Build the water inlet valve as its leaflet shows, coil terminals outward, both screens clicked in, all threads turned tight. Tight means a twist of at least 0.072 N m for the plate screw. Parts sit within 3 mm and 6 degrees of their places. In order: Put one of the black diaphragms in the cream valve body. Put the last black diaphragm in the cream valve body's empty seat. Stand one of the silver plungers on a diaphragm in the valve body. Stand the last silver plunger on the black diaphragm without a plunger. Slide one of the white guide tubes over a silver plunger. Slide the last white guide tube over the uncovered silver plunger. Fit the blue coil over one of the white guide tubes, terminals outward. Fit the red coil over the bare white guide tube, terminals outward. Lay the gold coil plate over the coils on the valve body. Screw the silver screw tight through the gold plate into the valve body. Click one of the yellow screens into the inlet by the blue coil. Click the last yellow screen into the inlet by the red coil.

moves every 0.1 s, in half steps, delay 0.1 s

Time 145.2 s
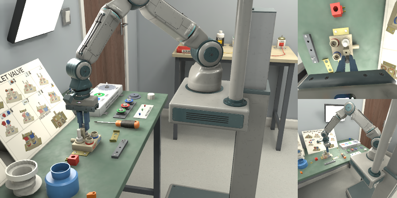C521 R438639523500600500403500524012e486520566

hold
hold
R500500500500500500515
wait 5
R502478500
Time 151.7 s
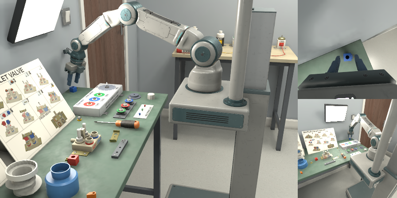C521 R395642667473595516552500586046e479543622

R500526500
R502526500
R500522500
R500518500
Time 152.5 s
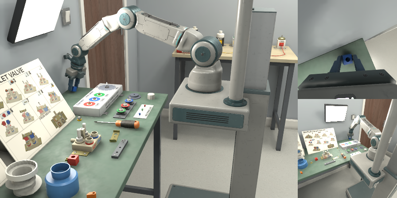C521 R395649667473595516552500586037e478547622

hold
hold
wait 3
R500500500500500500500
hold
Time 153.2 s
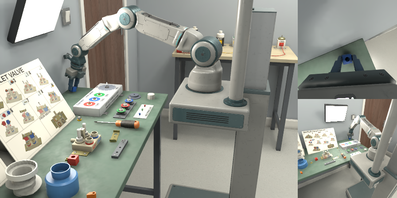C521 R395648667473595516552500586033e478547622

hold
hold
R500502500500500500513
hold
hold
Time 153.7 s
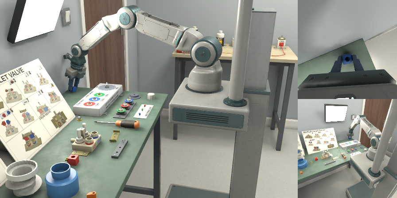C521 R395648667473595516552500586045e478547622

hold
hold
hold
R500498500
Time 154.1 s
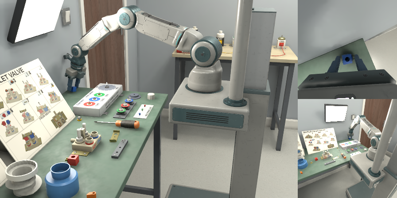C521 R395649667473595516552500586046e478547622

R502496500
R502490500
R502488500
R500490500
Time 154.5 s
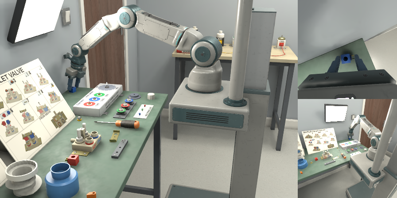C521 R395647667473595516552500586046e478546622

R500496500500500498500
hold
hold
hold
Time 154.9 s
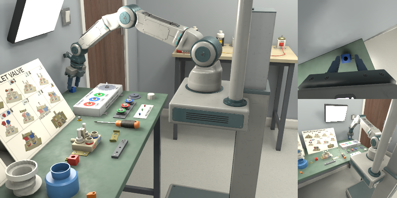C521 R395647667474595516552500586046e478546622

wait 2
R499498496500492500500
R499496492498486498500
R499496492498488498500
R499500496500494500500
hold
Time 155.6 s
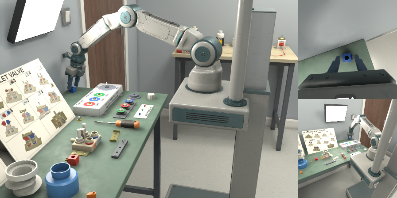C521 R395646666473595514546500589046e479546623

hold
hold
R500500500500500500460
R500500500500500500460
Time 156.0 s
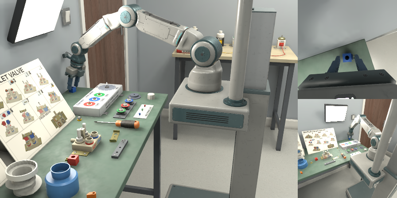C521 R395646666473595514545500589046e479546623

R500500500500500500465
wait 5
R500476500
R500452500
R500422500
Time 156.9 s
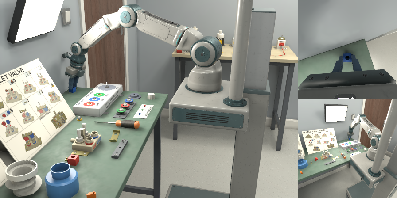C521 R395646666473595514545500589027e479545623

R500414500
R500416500
R503430495
R511448474
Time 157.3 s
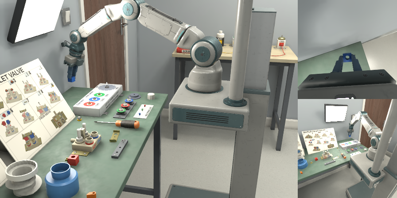C521 R395629666473595514545500589027e482536621

R519460451
R533474421
R541480401
R545490391
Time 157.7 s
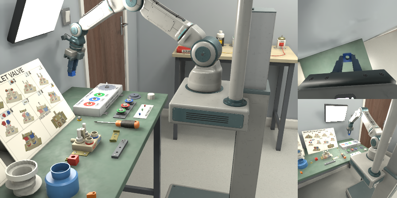C521 R398621657473595514545500589027e486525615

R545494391
R548500392
R545502391
R547504390
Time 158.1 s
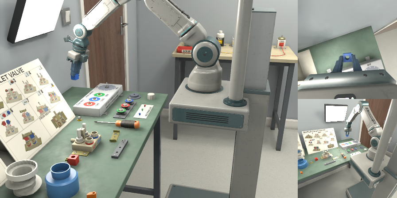C521 R407619635472595514545500589027e492513602

R545506391500500498500
R546508393
R546512393
R546514393
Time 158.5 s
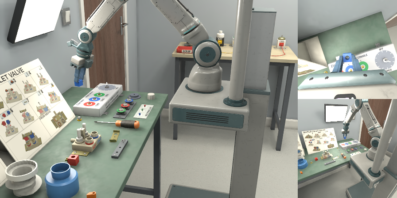C521 R416620613473595514545500589027e497506589

R545516391
R546516393
R546520393
R546522395
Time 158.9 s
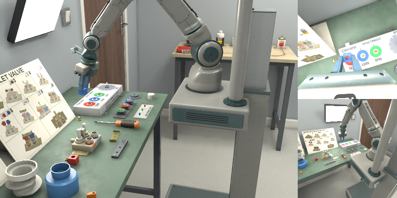C521 R425623592473595514545500589027e501503575

R544524395
R544530397
R544536397
R541542403
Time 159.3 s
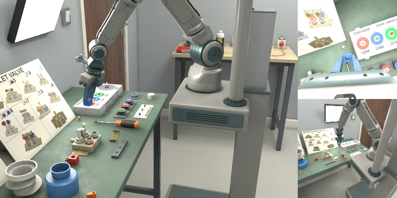C521 R434628570473595514545500589027e505503560

R536546412
R529550433
R520550453
R511542476
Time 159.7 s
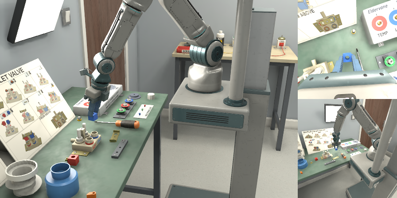C521 R441637553473595514545500589027e507508546

R505530489
R502516498
hold
hold
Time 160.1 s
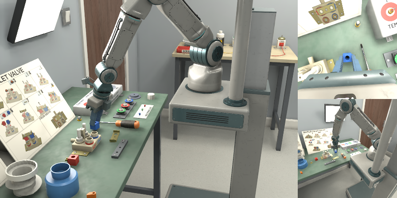C521 R443644549473595514545500589027e505513541

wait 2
R500500502
R500504502
R500510500
R500512500
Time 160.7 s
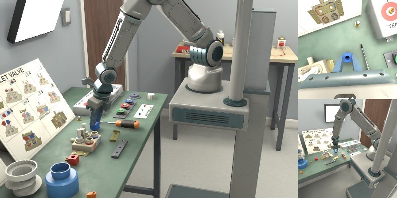C521 R443645550473595514545500589027e504513541

R500512500
R500512502
R500500500
hold
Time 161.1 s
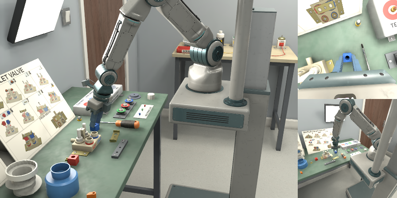C521 R442646549473595514545500589027e503514541

hold
hold
hold
hold
R500500500500500500514
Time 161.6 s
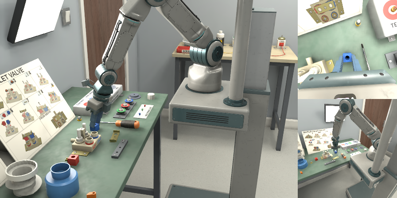C521 R442646549473595514545500589027e503514541

hold
hold
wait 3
R500478502
R500460502500498498500
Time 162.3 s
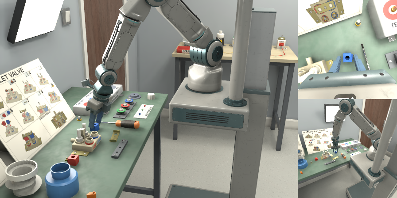C521 R442646549473595514545500589041e503514541

R500462500499482496500
R500478498497462492500
R499488496497444490500
R499490496496432488506
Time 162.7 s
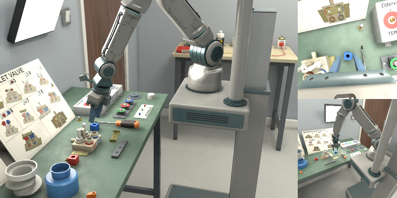C521 R442640549474596508530500596041e505509548

R499492496498422486500
R498494498500418484500
R498496502504414483500
R500500502506414483500
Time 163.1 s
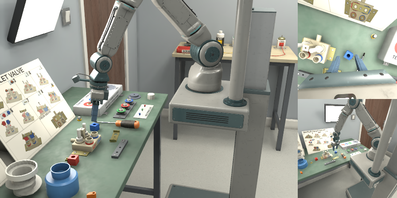C521 R442638549483599496477500597047e498507567

R500504502508416485500
R500506502508420487500
R500506502509426489500
R501508504509436493500
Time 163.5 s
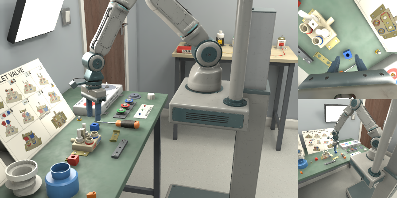C521 R442639549496600496427500569047e492510579

R501510504507456495500
R502510502504474497500
R502508500502488500500
hold
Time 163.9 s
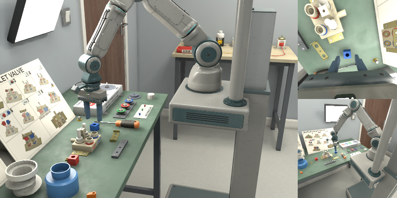C521 R443641549500600500411500545047e489514581

R500500500
hold
hold
hold
R500510500500500500491
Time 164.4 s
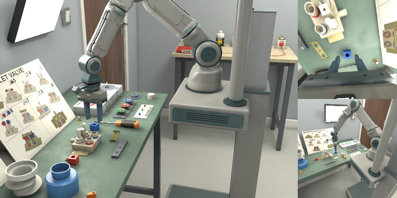C521 R443641549500600500411500545047e489514581

R500520500
R500526500
R500526500
R500524502
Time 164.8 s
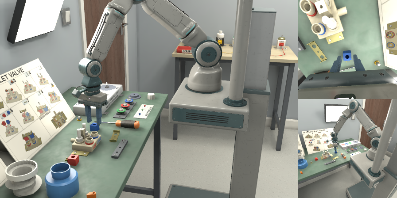C521 R442645549500600500411500545038e487516580

R500522502
R500516500
R500512500
R500506500
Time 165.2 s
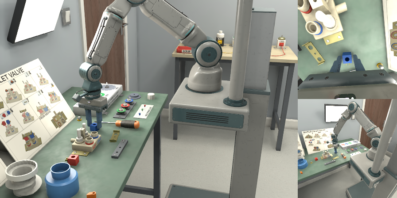C521 R443649549500600500411500545038e485518579

hold
hold
R500500500500502500462
hold
hold
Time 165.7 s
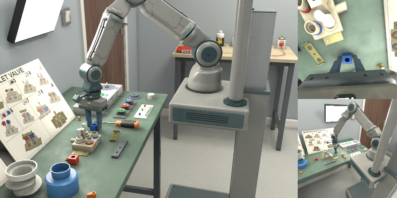C521 R443650550500600500411500545036e485519579

hold
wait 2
R500480498500498500500
R499458494500494500500
R497432478500490500500
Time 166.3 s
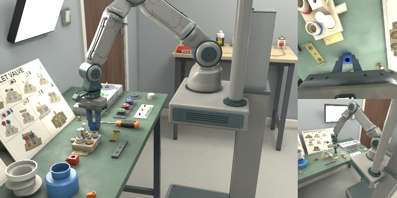C521 R442647549500600500411500545027e485518579

R495422462500488500500
R490420441500486500500
R486426427500484498500
R485442419500484498500
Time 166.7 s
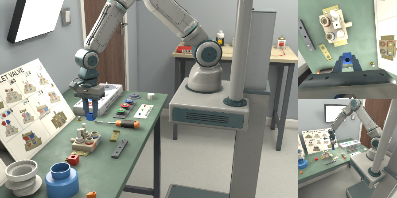C521 R441632541500600500407500537027e491512579

R485460421500484500500
R489484433500486500500
R491500449500486500500
R494514473
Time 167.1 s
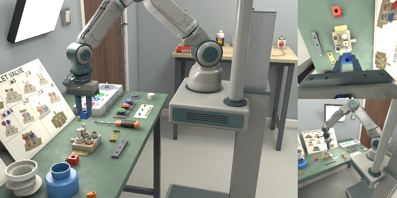C521 R438626526501600500404500527027e491513573

R498518488498494500500
R500512498
hold
hold
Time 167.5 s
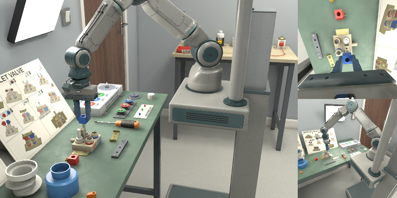C521 R437628523501600500403501523027e488516571

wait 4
R500502502
R500504502
R500508500
R502510500
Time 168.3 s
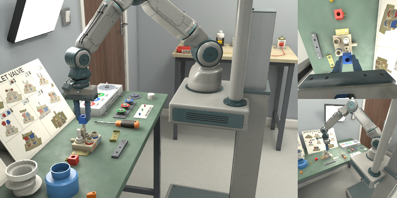C521 R437629523501600500403501523027e488516571

R502512500500502502500
R500510500
R500510500500500500500
R500512500
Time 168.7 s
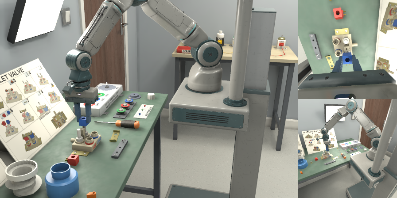C521 R438631523500600500403500524027e488516570

R500512500
R500512500
R500512500
R500512500
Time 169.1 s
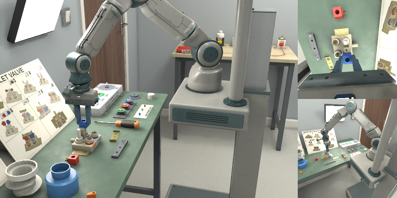C521 R438633523500600500403500523027e487518570

R500512500
R500512500
R500512502
R500512502
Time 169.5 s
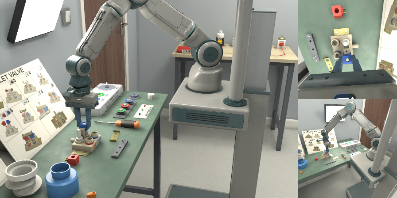C521 R438636523500600500403500523027e486519569

R500512500
R500512500
R500510500
hold
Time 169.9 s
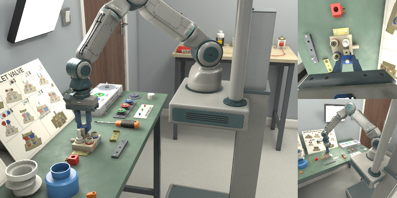C521 R438639523500600500403500523027e485521569

hold
hold
R500502500500500500519
hold
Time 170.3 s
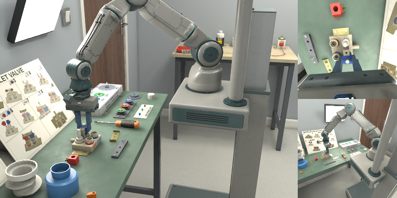C521 R438639523500600500403500523027e485521569

hold
hold
hold
hold
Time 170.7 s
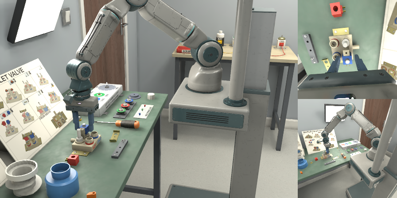C521 R438639523500600500403500523046e484521569

R502478502
R502458500500502500500
R499446496500512500500
R498452486500526500500
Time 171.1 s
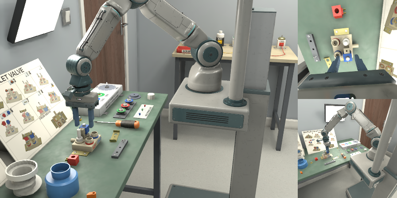C521 R438634523500600500403500525046e486519569

R497462462500546500500
R495474436502562500500
R492488416502574500500
R491502408500580500500
